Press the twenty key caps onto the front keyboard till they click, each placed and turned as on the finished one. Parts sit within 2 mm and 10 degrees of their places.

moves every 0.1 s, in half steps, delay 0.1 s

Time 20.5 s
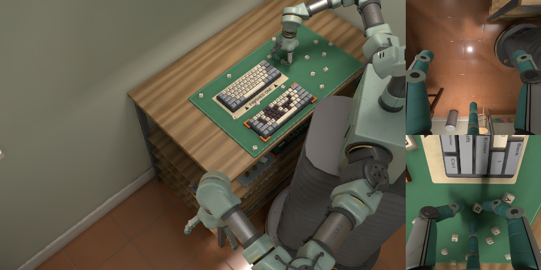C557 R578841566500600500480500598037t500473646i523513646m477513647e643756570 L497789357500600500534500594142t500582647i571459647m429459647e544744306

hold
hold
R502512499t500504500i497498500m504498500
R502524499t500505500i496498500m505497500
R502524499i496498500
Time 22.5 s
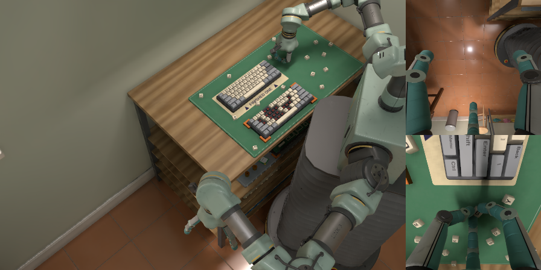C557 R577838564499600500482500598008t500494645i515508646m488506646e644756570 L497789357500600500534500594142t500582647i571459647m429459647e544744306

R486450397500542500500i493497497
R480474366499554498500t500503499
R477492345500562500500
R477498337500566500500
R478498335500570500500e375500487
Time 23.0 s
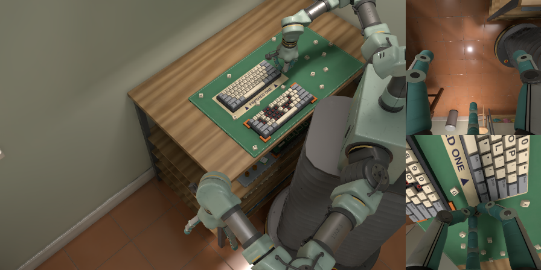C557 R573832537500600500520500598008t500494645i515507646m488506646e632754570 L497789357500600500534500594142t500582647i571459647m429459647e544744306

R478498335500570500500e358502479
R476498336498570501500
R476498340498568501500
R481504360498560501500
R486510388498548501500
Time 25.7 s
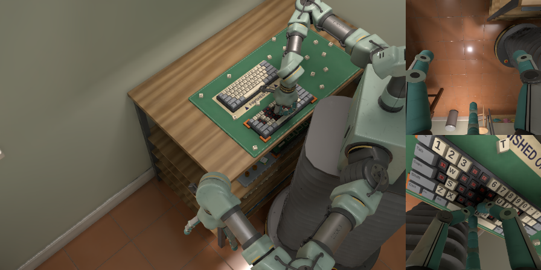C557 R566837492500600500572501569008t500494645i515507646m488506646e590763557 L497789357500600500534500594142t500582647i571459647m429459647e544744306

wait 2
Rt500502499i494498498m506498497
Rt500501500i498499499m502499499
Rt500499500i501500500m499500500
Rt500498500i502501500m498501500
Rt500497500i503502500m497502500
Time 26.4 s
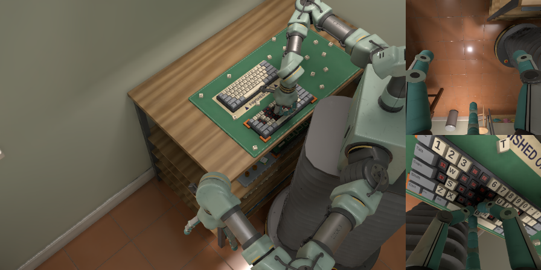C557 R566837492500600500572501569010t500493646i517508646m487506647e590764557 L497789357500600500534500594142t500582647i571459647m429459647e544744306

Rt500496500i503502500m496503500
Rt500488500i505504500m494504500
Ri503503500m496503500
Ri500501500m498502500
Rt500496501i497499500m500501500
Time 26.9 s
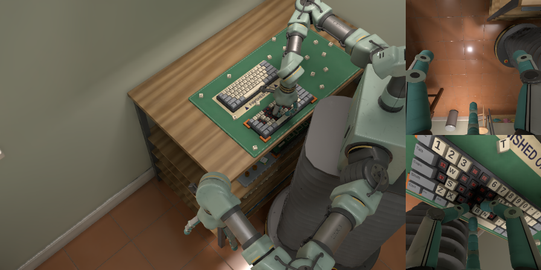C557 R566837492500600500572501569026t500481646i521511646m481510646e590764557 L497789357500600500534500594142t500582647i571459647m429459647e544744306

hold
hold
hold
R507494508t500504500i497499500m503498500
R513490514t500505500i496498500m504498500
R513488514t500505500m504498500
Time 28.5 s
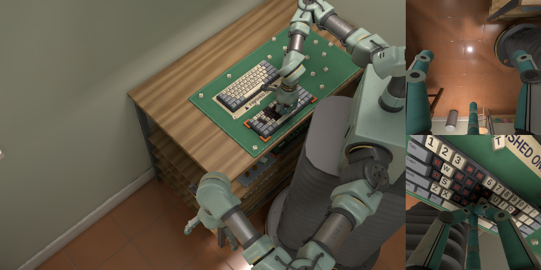C557 R568837494499600500572501569000t500493648i508504647m493504647e592764558 L497789357500600500534500594142t500582647i571459647m429459647e544744306

Rt500524484i472485478m527485478
Rt500532477i465480467m535480467
R505530504501500497500t500530478i467480469m533480469
hold
hold
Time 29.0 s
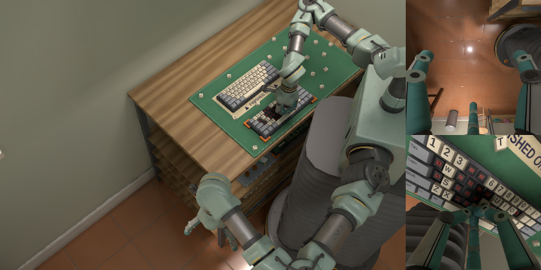C557 R567838493499600500572501569000t500496646i505504645m495504645e592764558 L497789356500600500534500594142t500582647i571459647m429459647e544743307

R506510506t500528479i468481470m532480470
R505492504t500518486i478486481m522486481
R498474497499504498500t500496497i500499496m500499496
R486458485500508500500t500484499i516509501m484509501
R466462457500516500500t500482501i517511503m482510503
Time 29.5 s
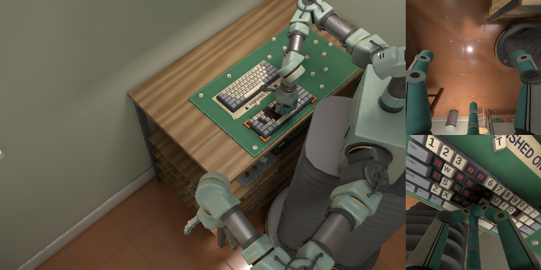C557 R567836493500600500573500568000t500492645i507503643m494503644e591762557 L497789357500600500534500594142t500582647i571459647m429459647e544744306

R447478433500526500500t500483502m484509503
R429492414500534500500
R419496404500540500500i503501500m497502500
R413498398500542500500
R413502398500542500500
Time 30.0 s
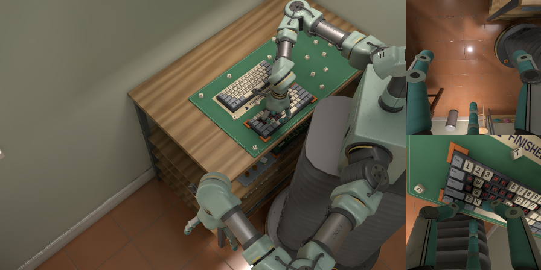C557 R553832477500600500586500551037t500473646i523513647m477513646e571764541 L497789357500600500534500594142t500582647i571459647m429459647e544744306

R419518401498540501500
R428534412499536503500
R445542433499528503500
R462542455501518502500
R482528478500510500500
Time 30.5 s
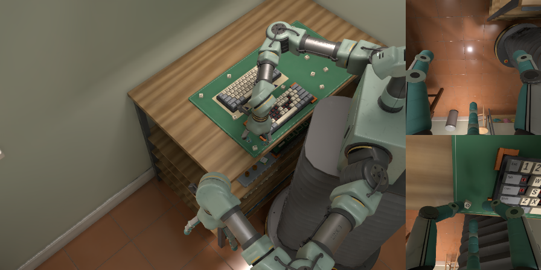C557 R537838458500600500597500526037t500473646i523513646m477514646e559772523 L497789357500600500534500594142t500582647i571459647m429459647e544744306

hold
hold
hold
hold
R501512502t500504500i497498500m503498500
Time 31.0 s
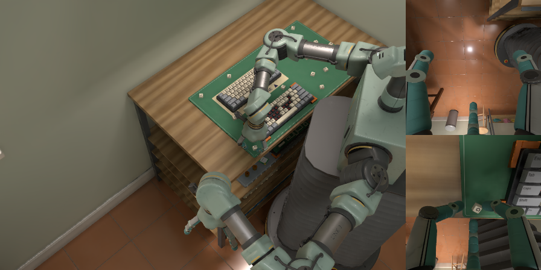C557 R535841456500600500597500523037t500473646i523513646m477514646e558773522 L497789357500600500534500594142t500582647i571459647m429459647e544743306

R501524502i496498500
R501524502t500504500i496498500m504498500
R503512501499502503500t500504500i496498500m504498500
Rt500504500i496498500m504498500
Rt500504500i496498500m504498500
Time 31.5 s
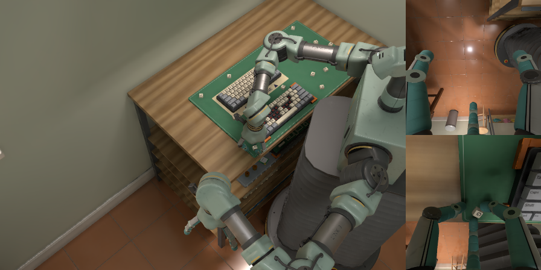C557 R535845456500600500597500522027t500478646i519511647m481511646e559776522 L497789357500600500534500594142t500582647i571459647m429459647e544744306

R503498501500500500500t500504500i496498500m504498500
Rt500504500i496498500m504498500
Rt500504500i495497500m504498500
Rt500504500i495497500m504497500
Rt500504500i499500499m499500500
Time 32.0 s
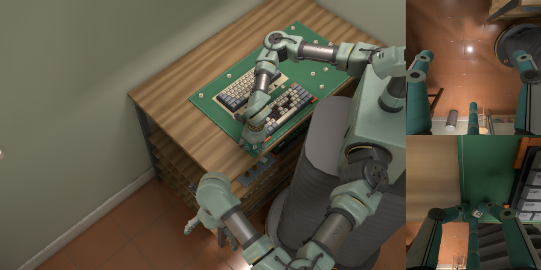C557 R535844456500600500598500522016t500485646i515509647m486508647e559776522 L497789357500600500534500594142t500582647i571459647m429459647e544744306

Rt500504500m499501500
Rt500504500i500500499
R503494501t500504500
R504474502500498500500t500504500
R506450506500494500500t500504500
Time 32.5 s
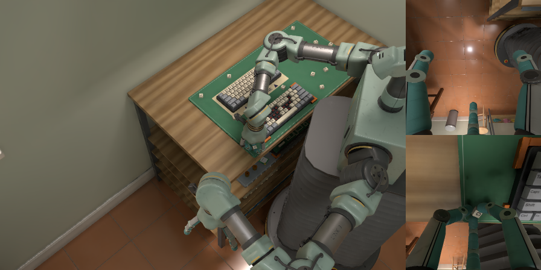C557 R535844456500600500597500522013t500491646i515508647m485509647e559775522 L497789357500600500534500594142t500582647i571459647m429459647e544744306

R510432513500482500500t500505500
R518432522500468500500t500502499i495498498m505497498
R530450536500446500500t500503497i492496496m508495496
R539474547500428500500
R544492555500418500500t500503499i495497498m506497498
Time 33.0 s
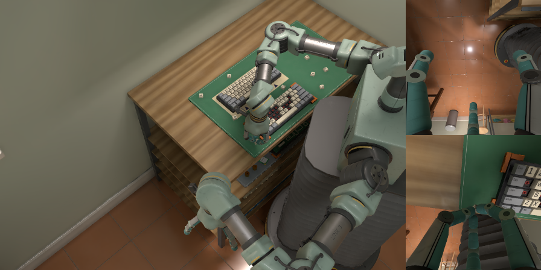C557 R538833460500600500590500544002t500496645i510506644m490506645e561764528 L497789357500600500534500594142t500582647i571459647m429459647e544743306

R545498557500412500500t500499502i502501502m499501502
R545498557500412500500t500500502i500500502m500500502
R547498556500410500500i499499502m502499501
R548498558499410498500i497498501
R548498558499410498500i496497500m504497500
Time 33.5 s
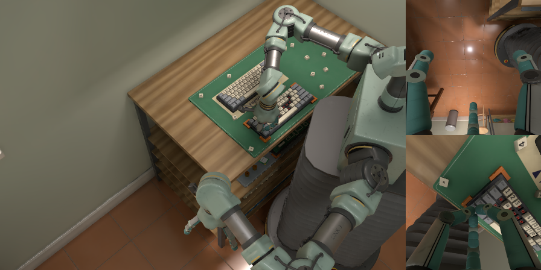C557 R548832473499600500544500590002t500495647i510506647m490506647e569757539 L497789357500600500534500594142t500582647i571459647m429459647e544744306

R546498559500410500500i495497500m505497500
R546498559500410500500i494497500
R545498557500410500500t500503499i496498498m504498498
R545498557500412500500t500505497i494496496m506497496
R543504554500416500500t500505497
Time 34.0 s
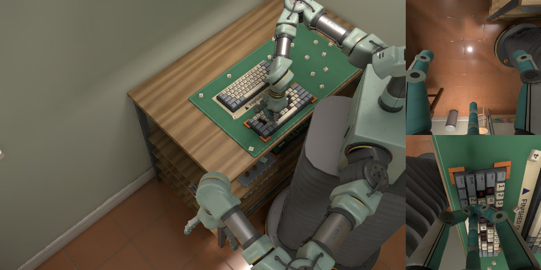C557 R557832485500600500478500597000t500494648i507504648m492504648e580750549 L497789357500600500534500594142t500582647i571459647m429459647e544744306

R540512549500424500500m506497497
R531516537500440500500t500505498
R522516526500458500500
R513510514
Ri495497497
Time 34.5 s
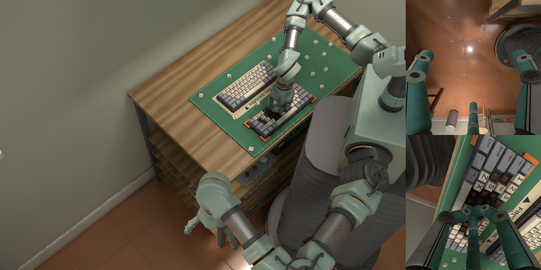C557 R564835494500600499436500576000t500494647i507504647m493504647e587748554 L497789357500600500534500594142t500582647i571459647m429459647e544744306

hold
Rt500504498m505497497
Ri495497497
R503494501
R502474499500498500500t500497498i500500498m500500498
R497450495500494500500t500486500i510506500m490506500
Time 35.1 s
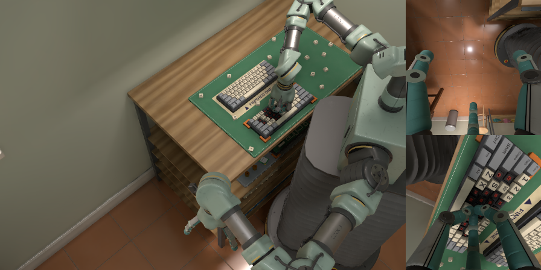C557 R564835494500600500434500575000t500494647i507505647m492505647e587748554 L497789357500600500534500594142t500582647i571459647m429459647e544744306

R487432473500484500500t500480500i516510500m484509500
R473430449500470500500t500482500i515509500m485509500
R459450422500454500500
R448474407500446500500
R454492418500450500500t500499500
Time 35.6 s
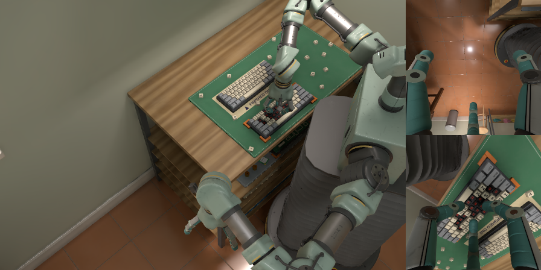C557 R557823483500600500418500557038t500473646i523514646m477514646e577738545 L497789357500600500534500594142t500582647i571459647m429459647e544744306

R468498440500464500500i500499500m500500501
R486498469500480500500m500499500
hold
hold
hold
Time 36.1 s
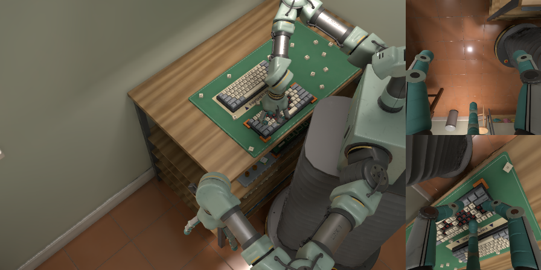C557 R553823475500600500410500543038t500473646i523513646m476513646e570737537 L497789357500600500534500594142t500582647i571459647m429459647e544744306

hold
R500498500t500504500i497498500m503499500
R497498495t500504499i495497499m505498499
R488498484t500513495i484491493m517491493
R476500467500498500500t500503499i496498499m503498499
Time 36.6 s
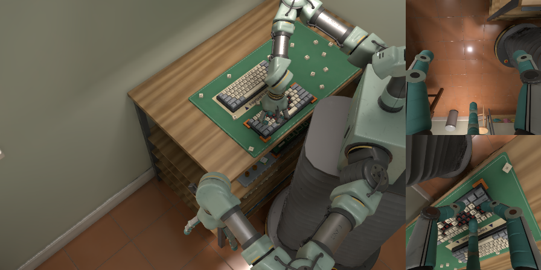C557 R552823474500600500410500543025t500478645i517510645m482510645e569738536 L497789357500600500534500594142t500582647i571459647m429459647e544744306

R459512445t500511496i487493494m513492494
R446528427500496500500t500495503i507504504m493504504
R439552420498496501500
R441570423498494501500
R457572442
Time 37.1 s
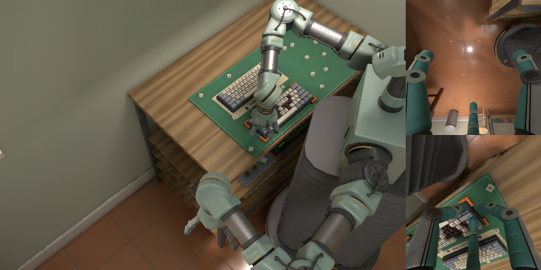C557 R541831459501600500409501540027t500478646i518511646m482511646e558744521 L497789357500600500534500594142t500582647i571459647m429459647e544744306

R472560461
R487536482
hold
hold
hold
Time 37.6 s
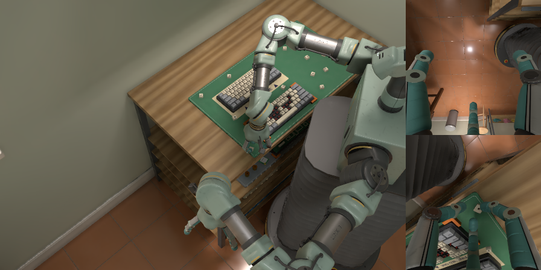C557 R537839454500600500408500539029t500477646i519511647m480511647e554751515 L497789357500600500534500594142t500582647i571459647m429459647e544743306

hold
R503510501
R503524501
R503530501
R503526501
hold
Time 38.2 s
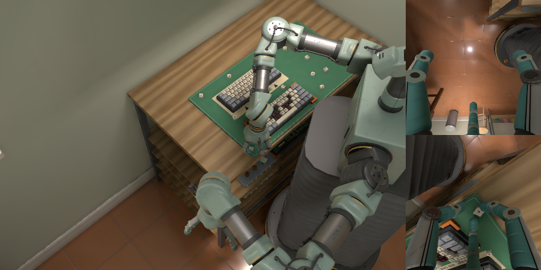C557 R537843454500600500408500539029t500477646i519511647m480511647e554754515 L497789357500600500534500594142t500582647i571459647m429459647e544744306

hold
hold
R503500501t500504500i496498500m504498500
Rt500505500
Rt500505500i495497500m505497500
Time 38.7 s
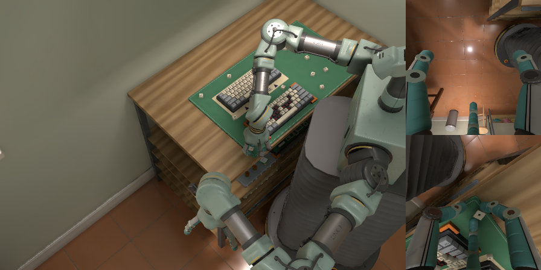C557 R537845454500600500408500539025t500480646i518510647m482511647e554755515 L497789357500600500534500594142t500582647i571459647m429459647e544743306

Rt500505500i495497500m505497500
Rt500505500i495497500m505497500
Rt500505500i499500499m501499499
Rt500505500i500500499
Rt500505500
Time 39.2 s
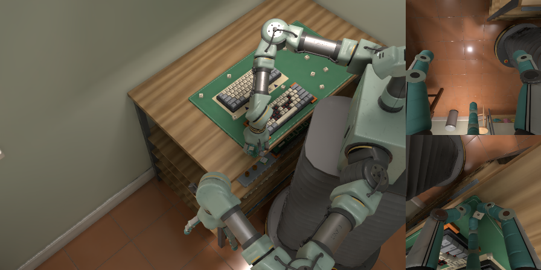C557 R537845454500600500408500540017t500488647i515508647m483510647e554755514 L497789357500600500534500594142t500582647i571459647m429459647e544744306

Rt500505500
Rt500505500m501500500
Rt500505500
Rt500501499i497499499m503498499
Rt500503497i493496497m507495497
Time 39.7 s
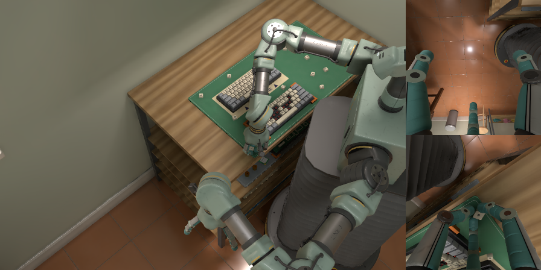C557 R537845454500600500408500539012t500494646i515508646m482510647e554755514 L497789357500600500534500594142t500582647i571459647m429459647e544744306

Ri493496497m508495497
Rt500503498i493497497m508496497
hold
hold
hold
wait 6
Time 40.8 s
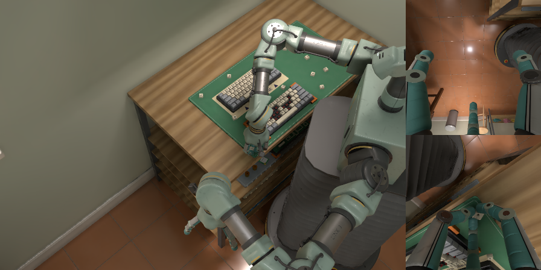C557 R537845454500600500408500539009t500495645i514506646m484509646e554755514 L497789357500600500534500594142t500582647i571459647m429459647e544744306

hold
hold
Ri493499497
Rt500502500
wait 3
R504474502
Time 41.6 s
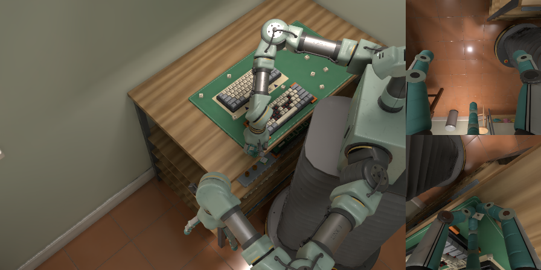C557 R537845454500600500408500539009t500496645i513506646m484509646e554755514 L497789357500600500534500594142t500582647i571459647m429459647e544744306

R507450508501504502500
R516430528501518502500
R533430553500536500500
R550450586500558500500m508498497
R567474611500576500500
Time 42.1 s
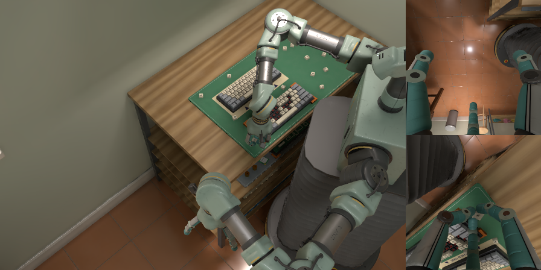C557 R541833461500600500417500555009t500496645i513507646m484508646e559747524 L497789357500600500534500594142t500582647i571459647m429459647e544743306

R579492628500588500500
R585498631500592500500
R588500632500594500500
R591500628500594500500
R592498627500594500500
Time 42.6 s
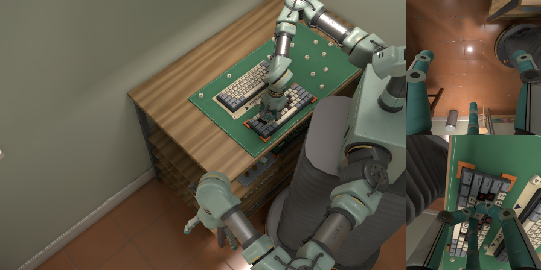C557 R558832489499600500471500596009t500496645i513507646m484508646e582749551 L497789357500600500534500594142t500582647i571459647m429459647e544744306

R596498625499594498500
R597498624501594497500
R598498621502594499500
R602498619502594499500m508498497
R603498618502596499500
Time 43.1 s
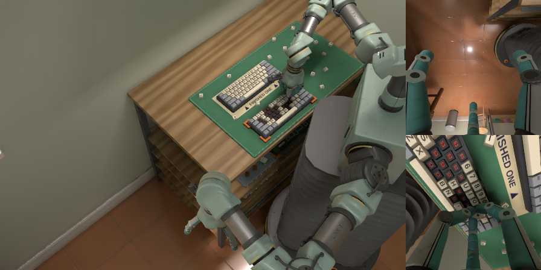C557 R579832516499600500540501591009t500496645i513507646m484508646e622754569 L497789357500600500534500594142t500582647i571459647m429459647e544744306

R606500614500596500500
R608500613500594500500
R611498611502594499500
R612498609502594499500
R614498605502594499500e665544434
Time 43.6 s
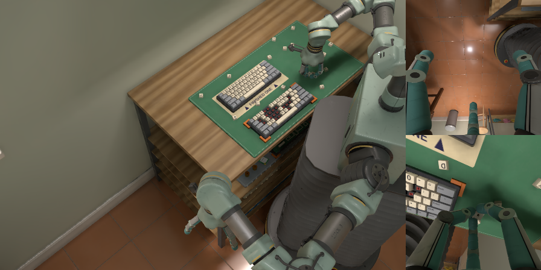C557 R602832541499600500591501542009t500496645i513507646m484509646e667761565 L497789357500600500534500594142t500582647i571459647m429459647e544744306

R616500604502594499500e647544426
R619506602500594500500e629542420
R620514599499592498500e608534423
R616530592502588499500e584532430
R606546582502580499500e561534441
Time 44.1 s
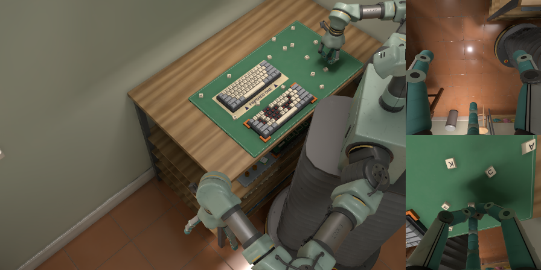C557 R627835563499600499596501473009t500496645i513507646m484509646e696770548 L497789357500600500534500594142t500582647i571459647m429459647e544744306

R582550561502562499500
R556542541502542499500
R531526521502522499500
hold
hold
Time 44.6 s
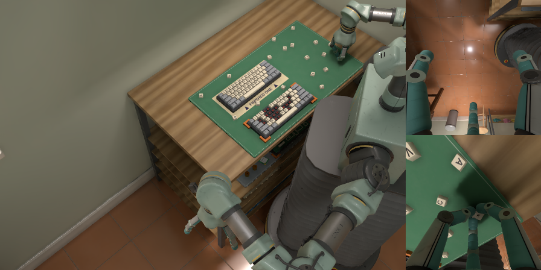C557 R639843573500600500583500444009t500496645i513507646m484509646e702774542 L497789357500600500534500594142t500582647i571459647m429459647e544743307

hold
hold
Rm508499497
hold
R501496497t500502499
Rm508498497
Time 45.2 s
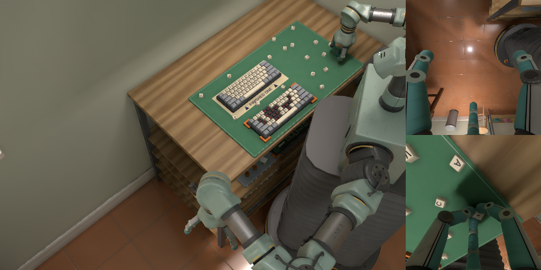C557 R639843573500600500583500444009t500496645i513507646m484509646e702774542 L497789357500600500534500594142t500582647i571459647m429459647e544743307

hold
R501498497
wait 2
R503492498509500516500
R507486496520500530500
R510484494529500541500e565560397
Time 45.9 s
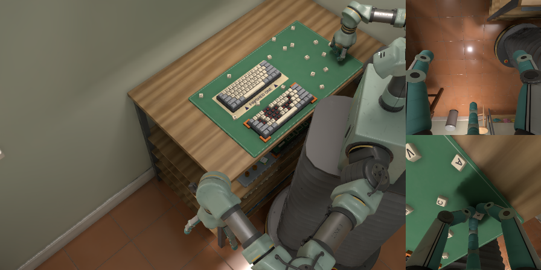C557 R639843572492600505583509445009t500496645i513507646m484509646e706776537 L497789357500600500534500594142t500582647i571459647m429459647e544743307

R510488494531500545500e562560388
R510492494531500545500e555548387
R508496493530500543500e549532390
R508498493528500539500m508497497e542516401
R507498496524500537500e538484422
